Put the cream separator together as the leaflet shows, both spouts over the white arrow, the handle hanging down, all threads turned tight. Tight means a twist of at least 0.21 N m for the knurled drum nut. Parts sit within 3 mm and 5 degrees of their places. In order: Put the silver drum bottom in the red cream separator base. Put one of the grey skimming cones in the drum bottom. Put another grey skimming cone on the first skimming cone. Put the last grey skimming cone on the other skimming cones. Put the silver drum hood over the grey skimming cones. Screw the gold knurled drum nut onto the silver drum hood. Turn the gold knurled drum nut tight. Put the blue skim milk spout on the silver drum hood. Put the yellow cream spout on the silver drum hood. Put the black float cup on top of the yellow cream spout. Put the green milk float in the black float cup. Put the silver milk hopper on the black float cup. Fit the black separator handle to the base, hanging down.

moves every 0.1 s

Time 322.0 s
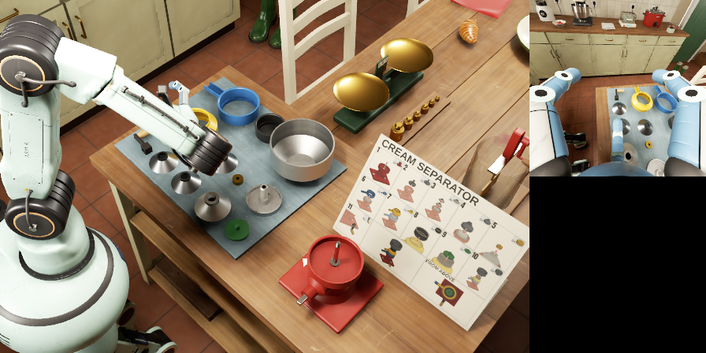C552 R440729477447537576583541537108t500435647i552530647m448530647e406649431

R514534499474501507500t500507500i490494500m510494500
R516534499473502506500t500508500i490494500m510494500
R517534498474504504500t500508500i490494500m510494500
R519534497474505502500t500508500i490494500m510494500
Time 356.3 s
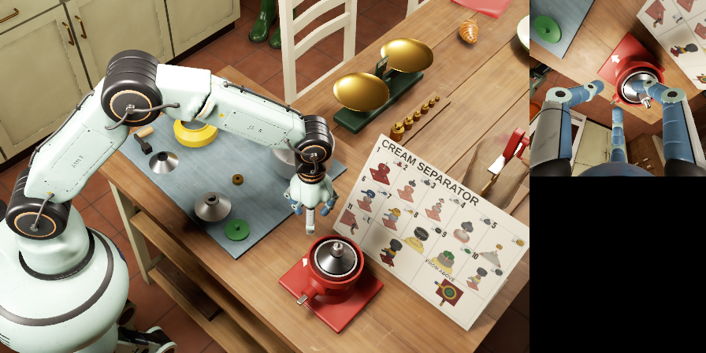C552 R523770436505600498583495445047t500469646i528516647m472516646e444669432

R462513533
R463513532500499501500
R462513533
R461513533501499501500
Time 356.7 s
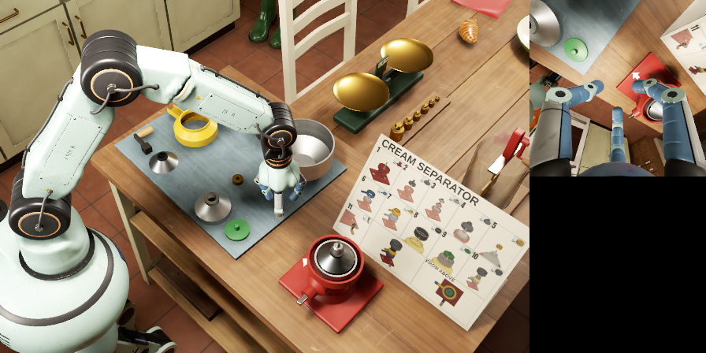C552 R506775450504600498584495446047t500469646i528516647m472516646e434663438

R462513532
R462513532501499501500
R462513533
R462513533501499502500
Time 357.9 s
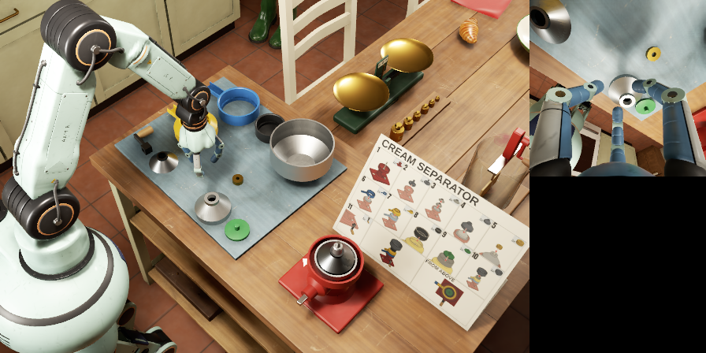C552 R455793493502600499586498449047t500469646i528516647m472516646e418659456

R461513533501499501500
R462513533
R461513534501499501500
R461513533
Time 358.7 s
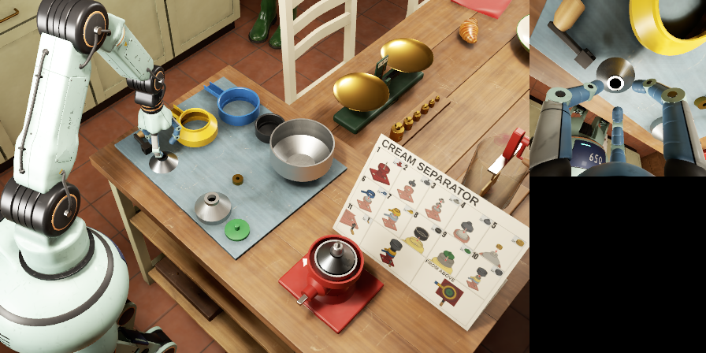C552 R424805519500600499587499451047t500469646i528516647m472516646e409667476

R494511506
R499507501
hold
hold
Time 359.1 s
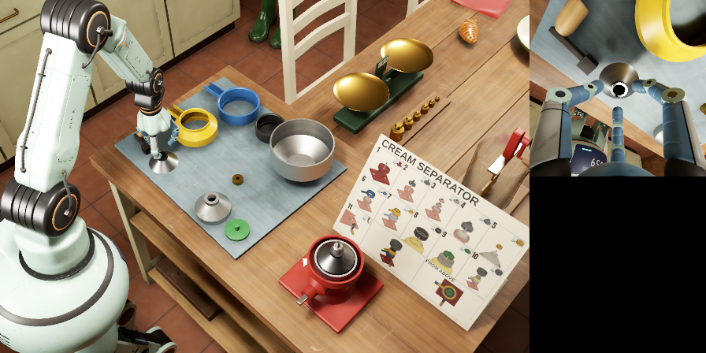C552 R423807520500600500587500451047t500469646i528516647m472516646e409669478

hold
hold
R502500497
R502499495
R502499495
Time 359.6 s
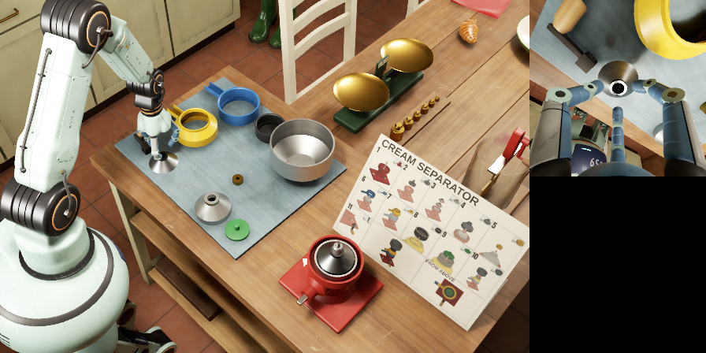C552 R424807518500600500587500451047t500469646i528516647m472516646e409668478

R502500496
hold
hold
hold
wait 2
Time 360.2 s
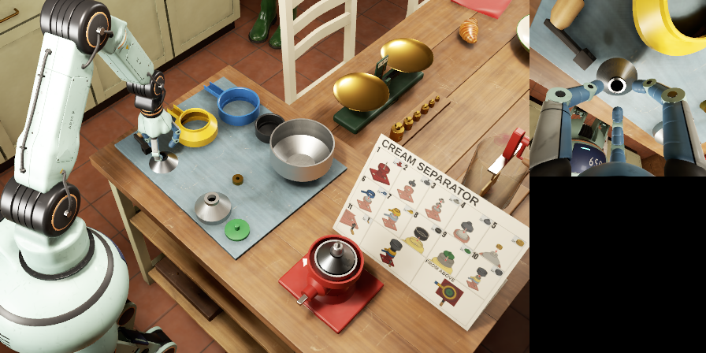C552 R424807517500600500587500451047t500469646i528516647m472516646e410668477

R500505500
R499510499
R499514500
R499516500t500505500i495497500m504498500
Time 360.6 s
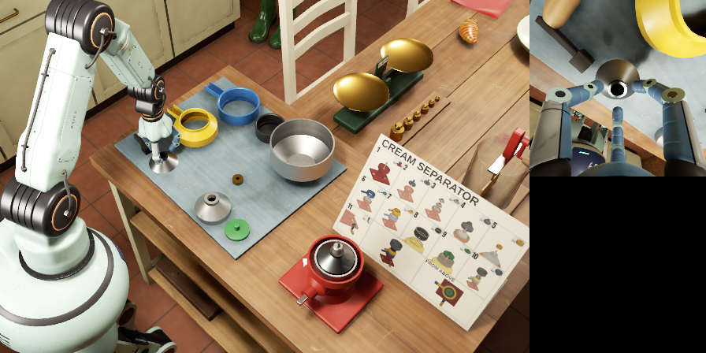C552 R424811517500600500587500451047t500469646i528516647m472516646e411670480

R500514500t500511500i490494500m510495500
R500509500i490494500m510495500
R500504500t500501500i498498499m502499500
Rt500504498i493496497m506496497
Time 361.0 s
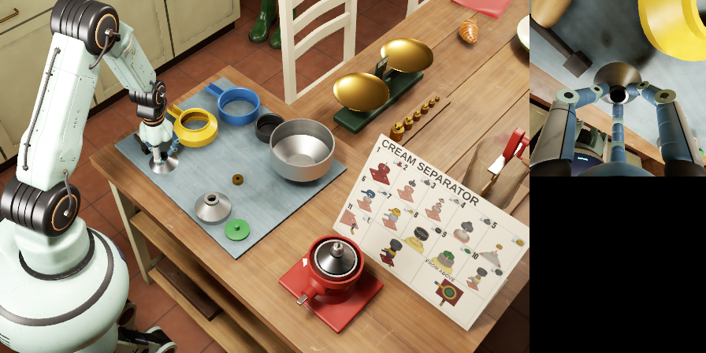C552 R424815517500600500587500451031t500477646i520512646m480512646e412673482

hold
Rt500506498i492495497m507496497
Rt500504499i494497498m505497498
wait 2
R500499500i493496497m505497498
R500498500t500505498i492495497m506496498
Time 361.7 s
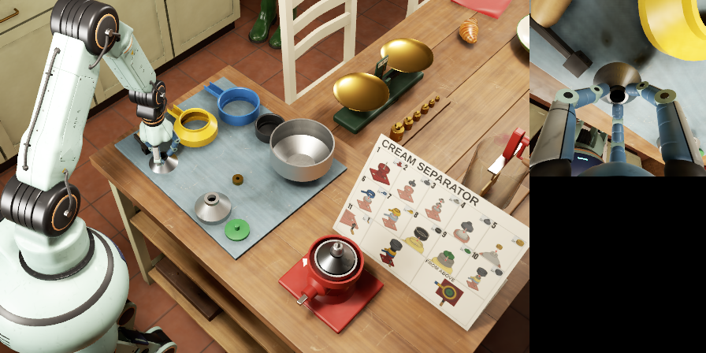C552 R424815517500600500587500451028t500478646i519511646m481511645e412673482

R500497500t500506497i492495496m508496497
R500493500t500507497i491494496m509495496
R502485498t500508497
R505477495t500507498m509495496
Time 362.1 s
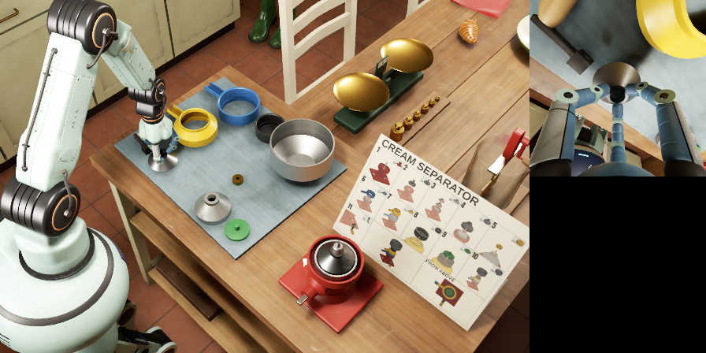C552 R424812517500600500587500451027t500479645i518511646m481511645e411671480

R515474487
R527475478
R535479471
R538483468t500508496i489493494m511494495
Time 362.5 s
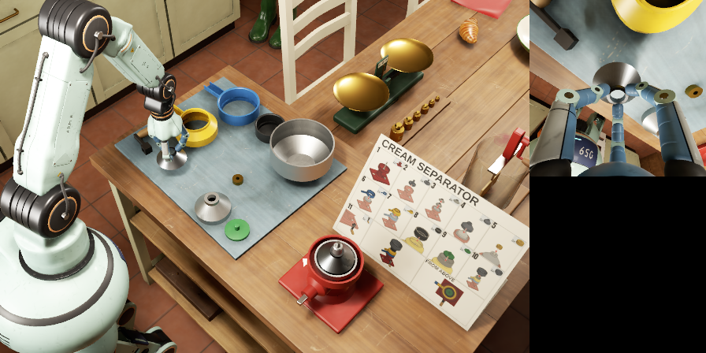C552 R435801508500600501587501451027t500479646i518511646m481511645e413663468

R539484467t500510495i487492493m512493494
R541484467t500511495i486491492m514492493
R541484466
R540484467
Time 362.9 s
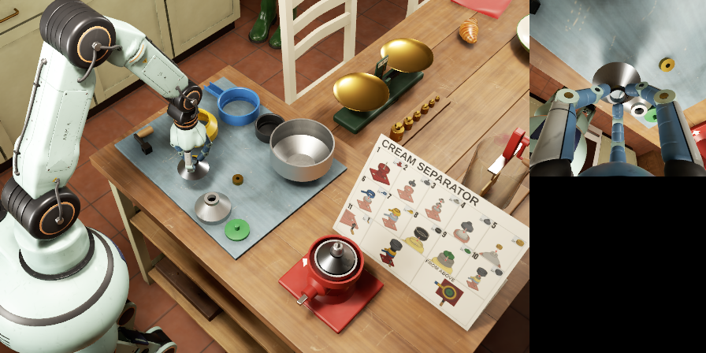C552 R452794494499600501587501451026t500479645i518510646m482511645e417660458

R540484467
R540485467
R540485467
R540484467
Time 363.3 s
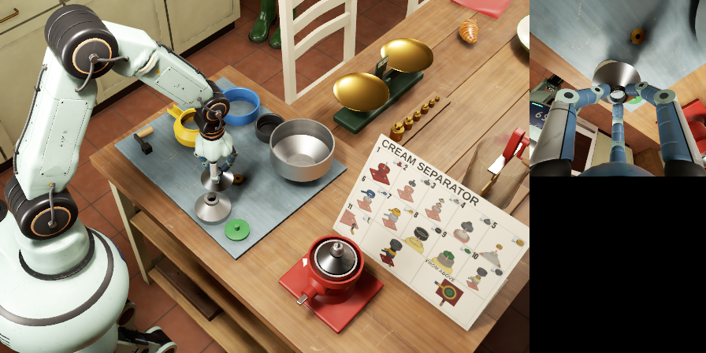C552 R470787479499600501587501451026t500479645i518510646m482511645e421658449

R539484467499499499500
R540484467
R541484467
R541484467
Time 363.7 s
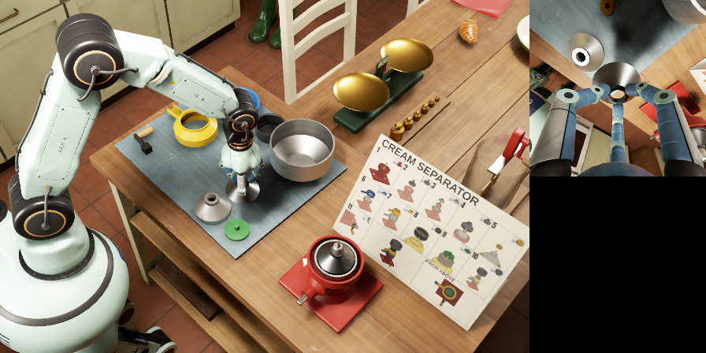C552 R487780465500600501587501451026t500479645i518510646m482511645e426659443

R539485467t500509497i487493494m512492494
R539484466t500510496i485492493m513491493
R539484468t500509496i487493494m512492494
R539484468t500511495i486492493m514492493
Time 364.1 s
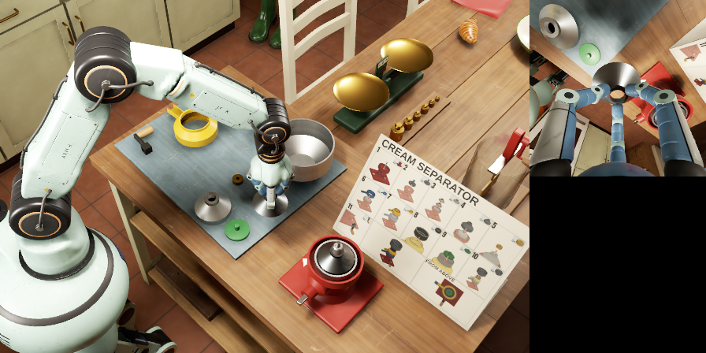C552 R505773450500600501587501451026t500479646i518511646m481510645e433662438

R539485467t500509496i488493494m512493494
R539485467t500507498i491494496m509495496
R540485467
R539487467t500507497i490494495m510494495
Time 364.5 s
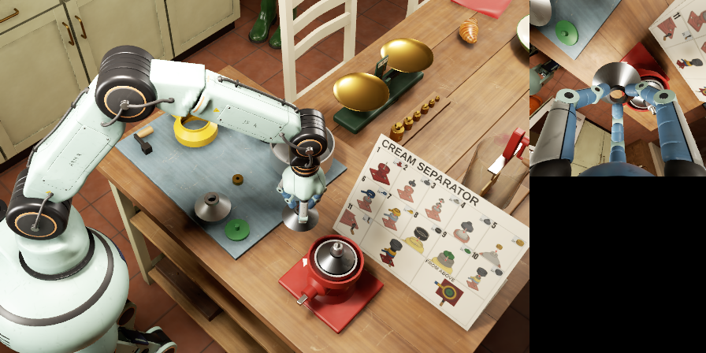C552 R522766436499600501587501451026t500478646i518510646m482510645e443668432

R539491467t500509496i488493494m511494495
R539498467t500511495i487492493m513493494
R531510475i486491493m514492493
R520518483499500499500
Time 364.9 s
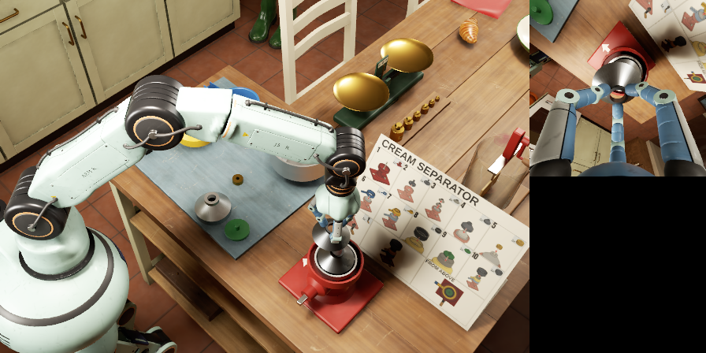C552 R538765423499600501587501451026t500479646i518510646m482511645e455679426

R510519492
R503514498
R500508500t500509496i488493494m511493494
R500503500t500507497i491494495m509495496
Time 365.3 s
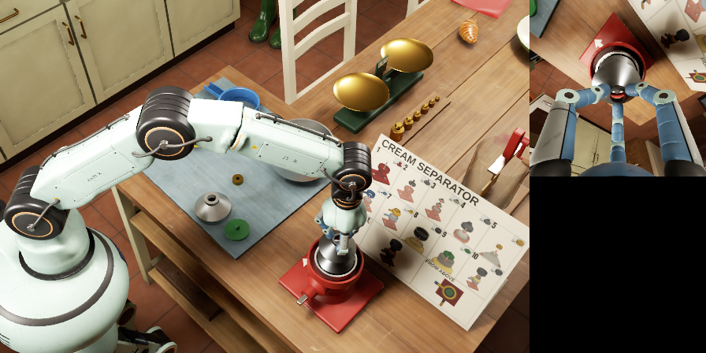C552 R541772420500600500587500451026t500479646i518510646m482511645e458683425

hold
hold
hold
R500505501499500498500
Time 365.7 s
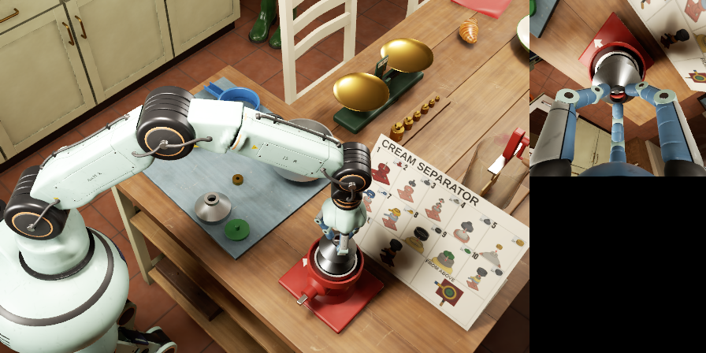C552 R541772420500600500587500451026t500479646i518510646m482511645e458683425

R500510501498500496500
R500514501
R500516500m508494496
R500515500500500499500
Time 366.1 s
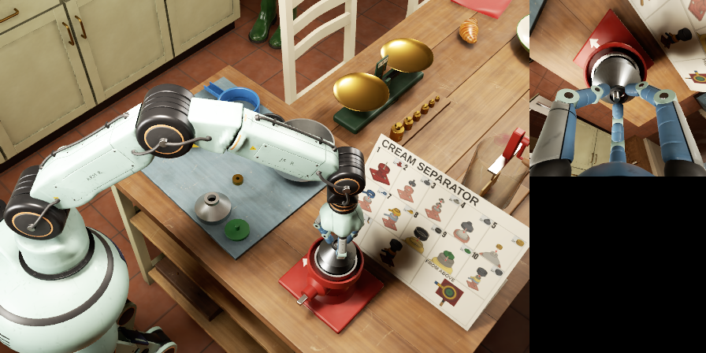C552 R541778421504600498587496451026t500479646i518510646m482511645e458683426

R500512500i491495496
R500508500
R500507500
R500504500
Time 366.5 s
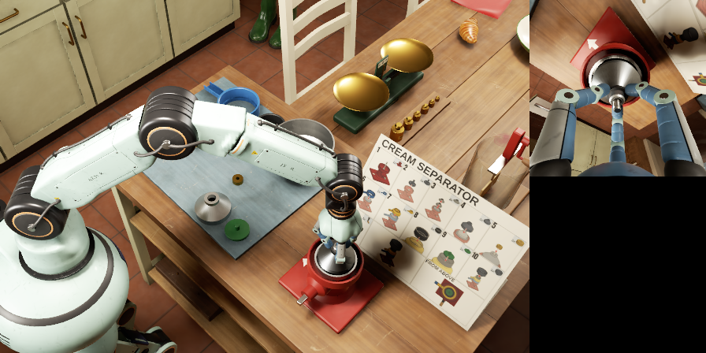C552 R541782421504600498587495451026t500479646i518510646m481510645e459684426

Rt500508497i490494496m510495496
Rt500509496i489493494m511494494
Rt500511496i487492494m513493494
Rt500509497i490493495m510494495
Rt500503499i496498499m504498499
R501501500t500499500i501501500m499501500
Rt500497500i503502500m497502500
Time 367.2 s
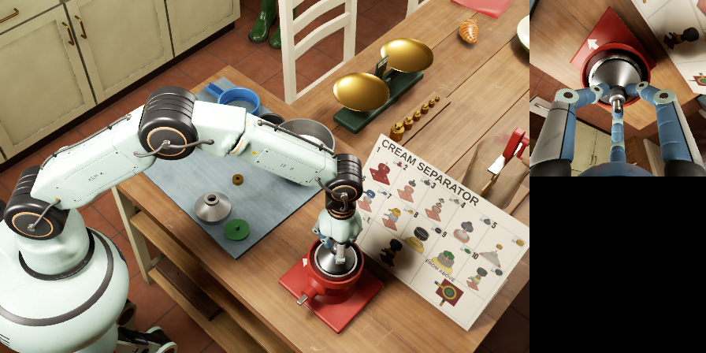C552 R541782421504600498587495451028t500477646i519511646m480511646e459684426

Rt500495500i505503500m495503500
R500500500t500492500i508504500m493504500
Rt500491501m495503501
Rt500495501
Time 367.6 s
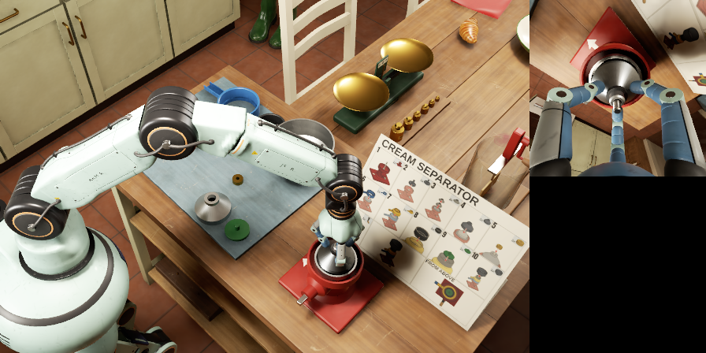C552 R541782421505600498587495451044t500469646i526515646m474514646e459684426

R500499500
R500492500t500501500
R499484500
R497474502
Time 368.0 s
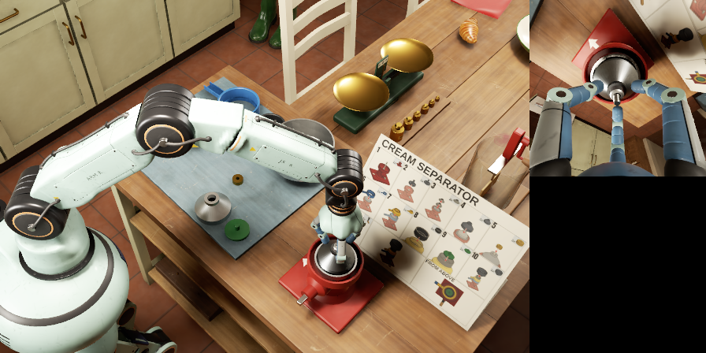C552 R541777421505600498587495451045t500469647i527515646m474515646e458682426

R492468505t500496500i504503500m495503500
R480475515500500501500
R468487524
R462499528
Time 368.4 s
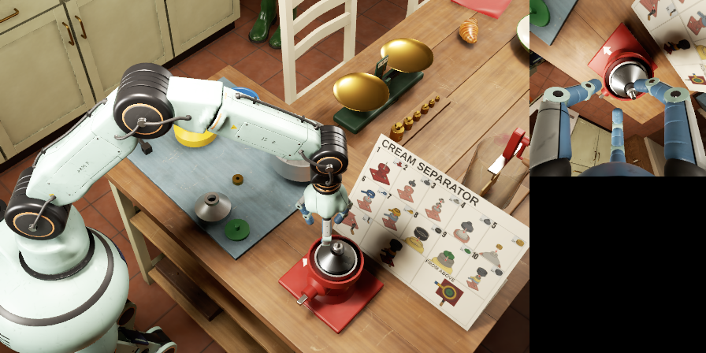C552 R531768428504600498587495451054t500465647i531518646m469517646e449673429

R460508530
R460514529501501501500
R461517529501500502500
R462517529
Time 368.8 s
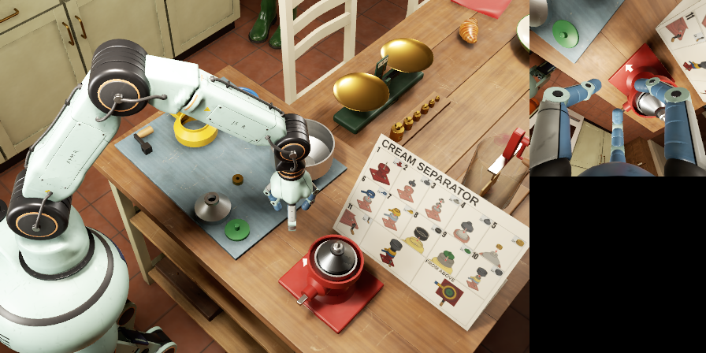C552 R515774440503600499587496451055t500465647i531518646m469518646e439665435

R461517529
R461517529501501501500
R461518528
R461518528501500502500
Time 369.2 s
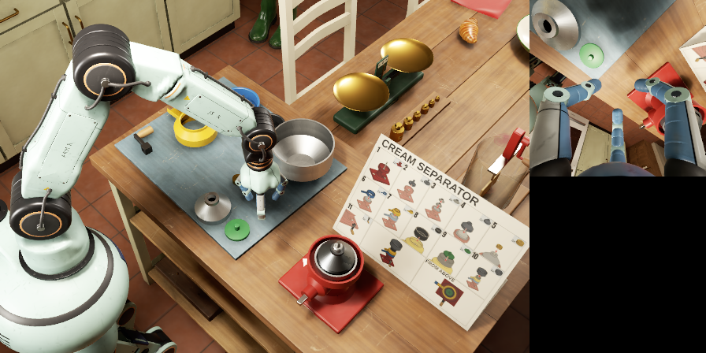C552 R495782454503600499587497451055t500465647i531518646m469518646e431661440

R461517529
R461517530
R460518530
R460518529501500501500
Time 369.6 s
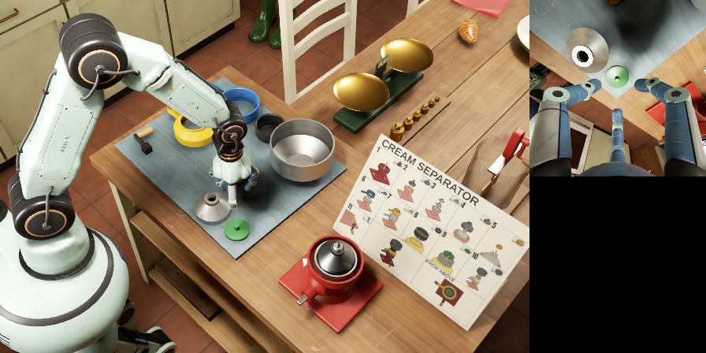C552 R477790467502600499587498451055t500465647i531518646m469518646e426660446

R461518528
R466518526
R472517521501500501500
R483515513
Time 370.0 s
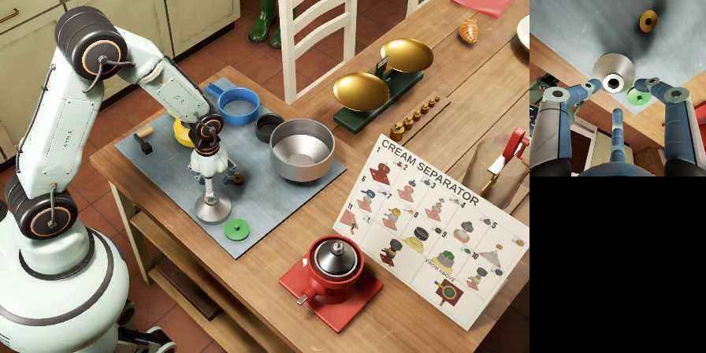C552 R463797477501600499587499451055t500465647i531518646m469518646e424660452

R493513505
hold
R500502500
hold
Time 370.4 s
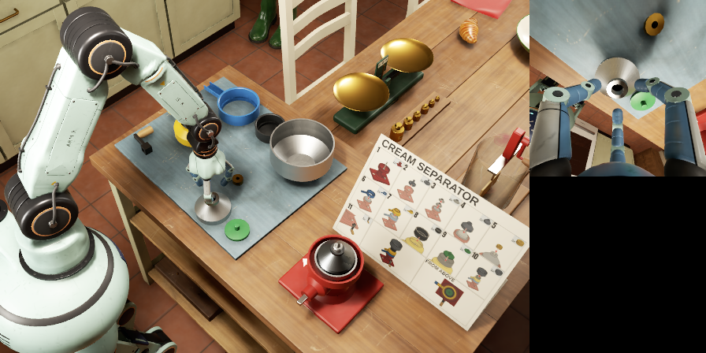C552 R463800477501600500587500451055t500465647i531518646m469518646e425662454

hold
hold
R500505497
R500510494
R500515494
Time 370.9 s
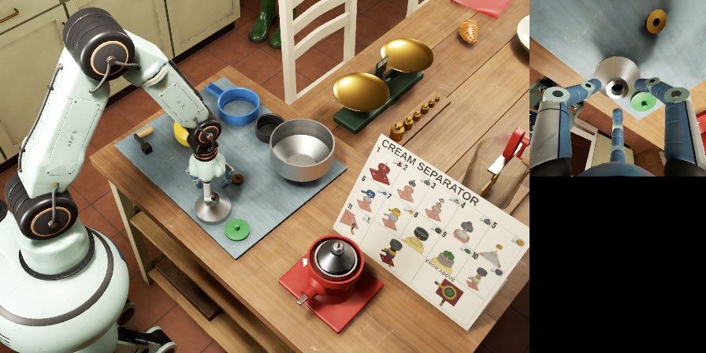C552 R463802476501600500587500451055t500465647i531518646m469518646e427663454

R500517496t500506500i496497500m505498500
R501515498t500512500i491494500m510495500
R501511500i491494500m510494500
R500505500t500505500i495497500m504498500
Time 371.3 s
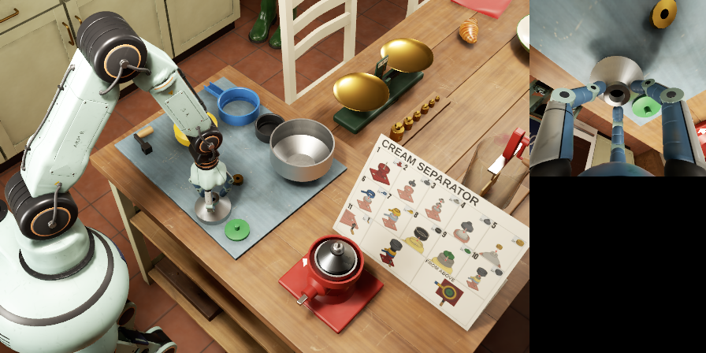C552 R463808475500600500587500451039t500473647i525514646m476514646e431666457

Rt500499499i496498500m504498500
Rt500504499i497498499m504497499
Rt500511496i489494496m511493495
Rt500514495i486492493m514491493
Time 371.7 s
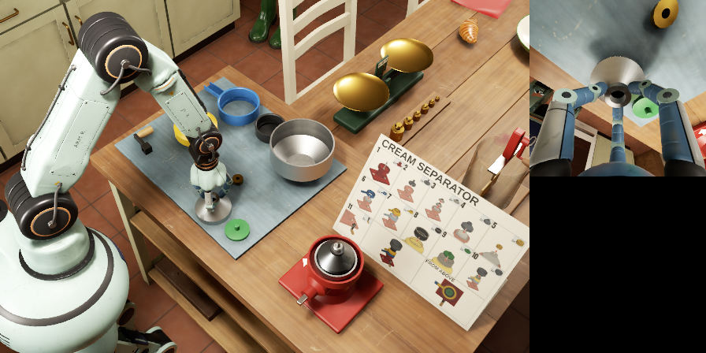C552 R463809475500600500587500451034t500475646i522512646m478513646e431667457

hold
Ri487493494m513492494
Rt500511496
Rm514492494
R500499500
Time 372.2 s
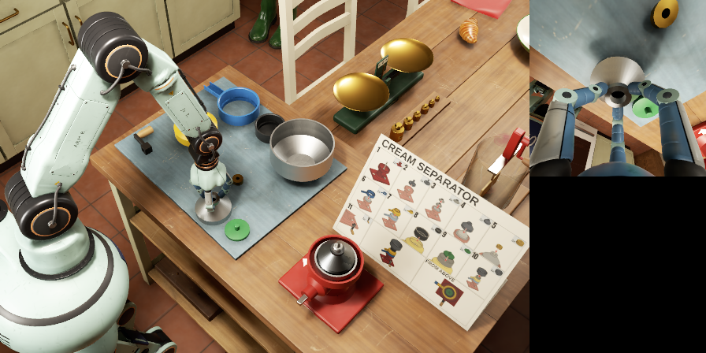C552 R463809475500600500587499451034t500476646i522512646m478513646e431667457

R500498500
R500496500
R500493500
R500485499
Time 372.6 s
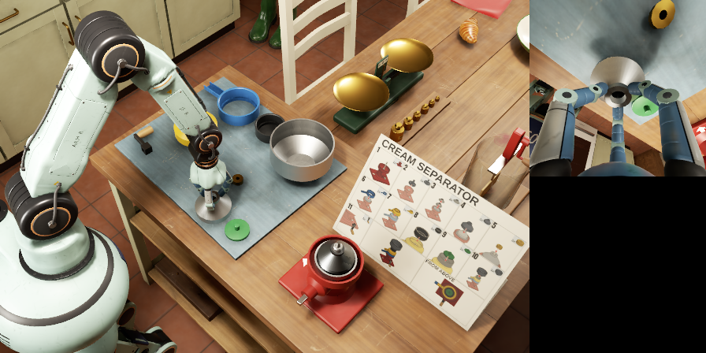C552 R463806475500600500587500451034t500476646i522513646m478513646e430666456

R503474497500500501500
R513467491t500513495i486492494m516492493
R523467484t500514494i484491492m517491491
R531470478t500515493i482490491m519490490
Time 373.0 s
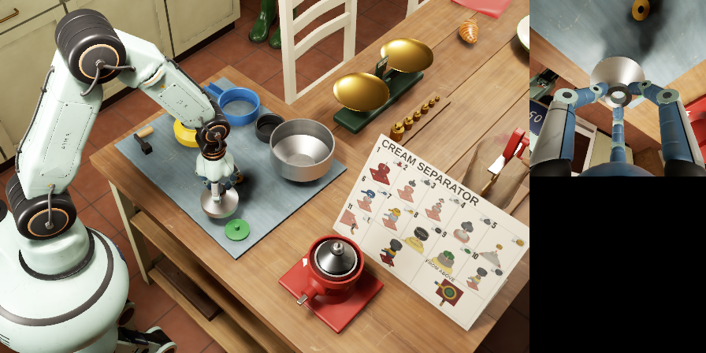C552 R470793470500600500587500451033t500476646i522513646m479513646e424660449

R537473474t500515494
R539475472
R539475472m519489490
R539475473499500499500
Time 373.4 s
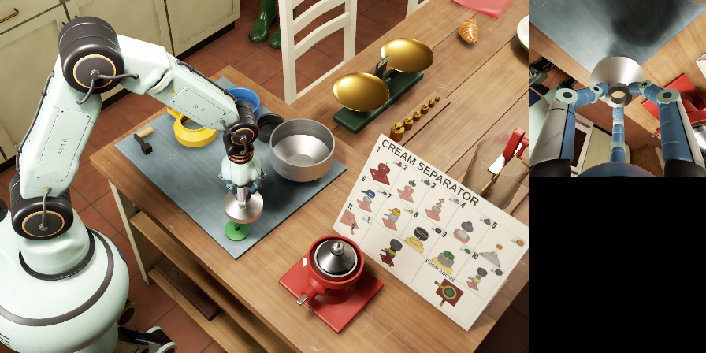C552 R487781458499600501587501451033t500477646i522513646m479514646e426659442

R539475472
R539475472t500514494i482490491m518490491
R538476473
R539475473
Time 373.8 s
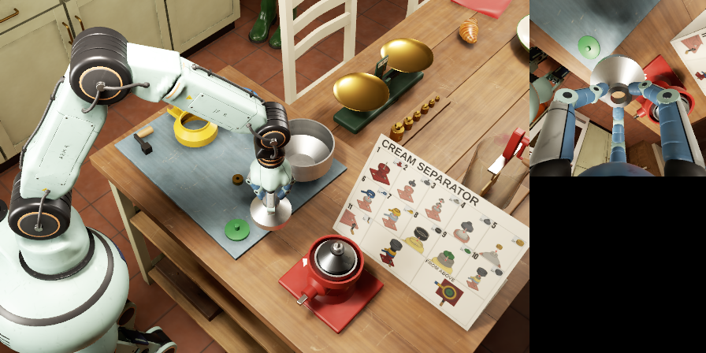C552 R504771446500600500587500451033t500477646i522513646m479514646e431660437

R538476473
R539475472i483491492
R538476473
R539480472
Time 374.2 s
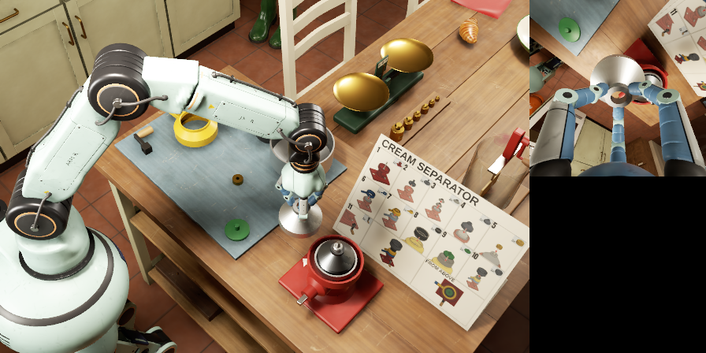C552 R522760434500600500587500451033t500477646i522513646m479514646e439665432

R541485471
R541494471
R538505473
R526519481
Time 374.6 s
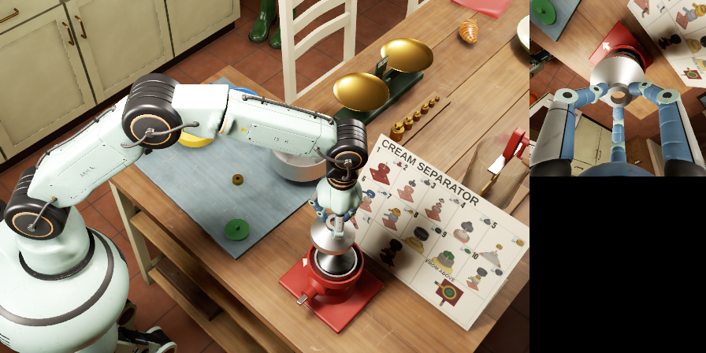C552 R539760422499600500587501451033t500477646i522513646m479514646e453677426

R514528491
R505525498
R501517500
R500508500
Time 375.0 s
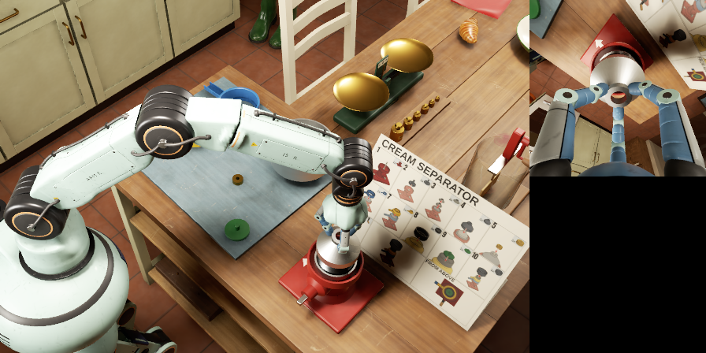C552 R541769421500600500587500451033t500477646i522513646m479514646e458682425

R500503500
hold
hold
hold
R498503500499500499500
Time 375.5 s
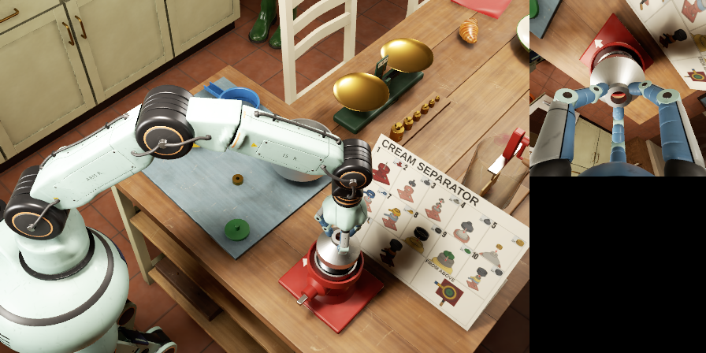C552 R541770421500600500587500451033t500477646i522513646m479514646e458682425

R498508501498500498500
R499512501
R500514500
R500513500
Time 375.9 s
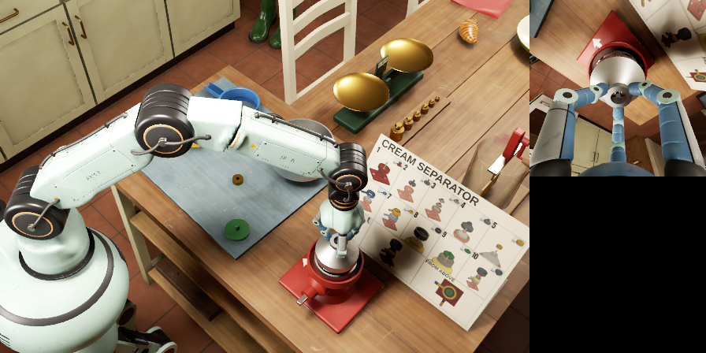C552 R541775421502600498587498451033t500477646i522513646m479514646e458682426

R500510500
R499508500
R499507500
R500503500
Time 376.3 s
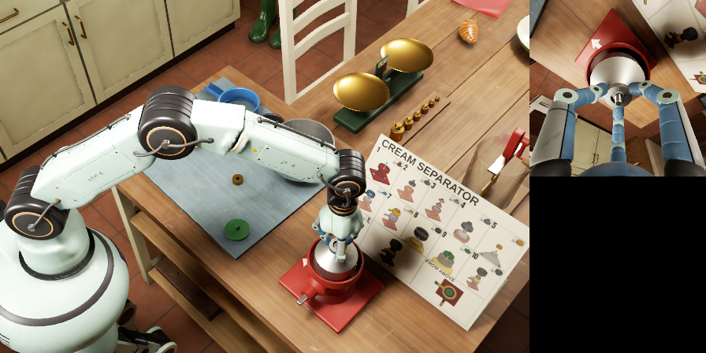C552 R540778421502600498587497451033t500477646i522513646m479514646e458683426

Rt500513494i483492492m517491492
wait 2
Rt500507498i491496497m509495497
R500501500t500500501i500499500m501500500
Rt500498500i502501500m498501500
Rt500496500i504502500m496502500
Rt500490500i508504500m492504500
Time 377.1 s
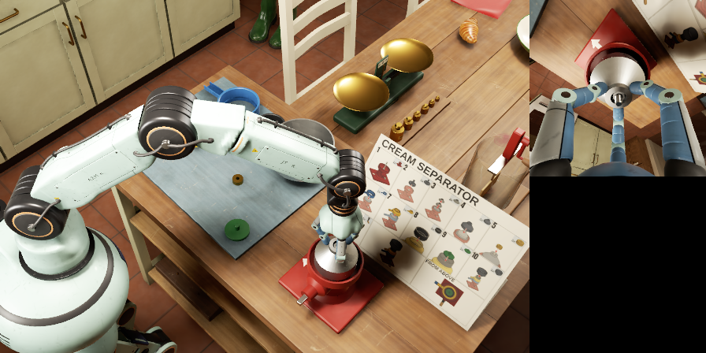C552 R540779421502600498587498451039t500474646i524515646m476515646e458683426

R500500500t500489500i508504500m492504500
Rt500493500i505502500m495502500
hold
R500496500
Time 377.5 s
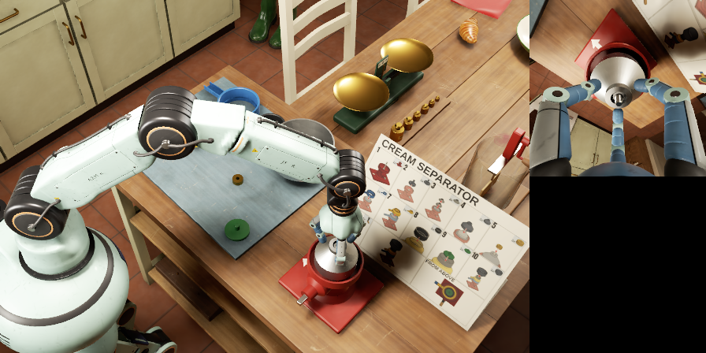C552 R540778421502600498587498451054t500465646i530517646m470518647e458683426

R500488500
R498481503500496500500t500502500i498499500m502498500
R493476509500491500500t500507498i491495497m509494497
R487478517500483500500t500502499i497498499m503498499
